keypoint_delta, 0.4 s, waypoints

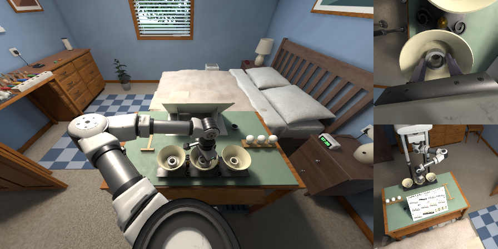R 82 557 314, 0 100 0, -41 0 91, 48. Base. Head 0 45. Camera 658, 0 71 71, 100 0 0

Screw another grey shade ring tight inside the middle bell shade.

R501500501504501490494501509 B501499501
